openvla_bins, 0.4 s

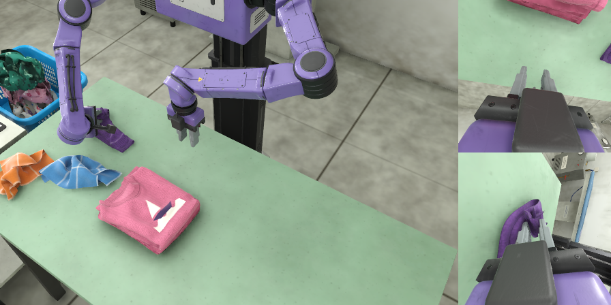R -443 -121 1419, 2 -25 97, 1 -97 -25, 22. L -118 -41 1235, 1 65 76, -84 -41 36, 32. Base. Camera 1835, 0 -65 -76

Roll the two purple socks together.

127 122 118 108 127 129 72 128 128 128 128 128 128 88 128 128 128
